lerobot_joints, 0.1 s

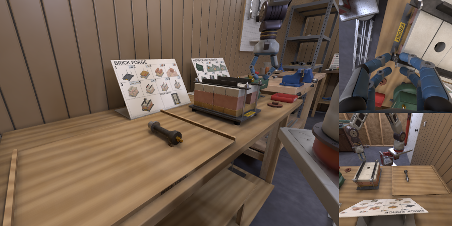R joints 81 27 107 0 46 -72, 339 -521 1011, 0 1 -100, 99 -17 0, 17, tips 18 -17 146, 18 16 146, -18 17 146, -18 -17 146. Torso joints 457. Base. Camera 501 288 1096, 30 -89 -34, -95 -32 -1
{"j1.pos": 81.3, "j2.pos": 27.4, "j3.pos": 106.6, "j4.pos": 0.0, "j5.pos": 46.3, "j6.pos": -71.7, "grip.pos": 13, "thumb_x.pos": 18.2, "thumb_y.pos": -16.6, "thumb_z.pos": 146.4, "index_x.pos": 18.4, "index_y.pos": 16.4, "index_z.pos": 146.3, "middle_x.pos": -18.4, "middle_y.pos": 17.0, "middle_z.pos": 146.4, "ring_x.pos": -18.4, "ring_y.pos": -16.8, "ring_z.pos": 146.4, "t1.pos": 456.9, "forward.pos": 0.0, "left.pos": 0.0, "turn_left.pos": 0.0}

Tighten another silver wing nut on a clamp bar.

{"j1.pos": 81.4, "j2.pos": 27.4, "j3.pos": 106.7, "j4.pos": 0.1, "j5.pos": 46.0, "j6.pos": -71.7, "grip.pos": 12, "thumb_x.pos": 18.2, "thumb_y.pos": -15.6, "thumb_z.pos": 146.4, "index_x.pos": 18.4, "index_y.pos": 15.4, "index_z.pos": 146.3, "middle_x.pos": -18.4, "middle_y.pos": 16.0, "middle_z.pos": 146.4, "ring_x.pos": -18.4, "ring_y.pos": -15.8, "ring_z.pos": 146.4, "t1.pos": 457.0, "forward.pos": 0.0, "left.pos": 0.0, "turn_left.pos": 0.0}
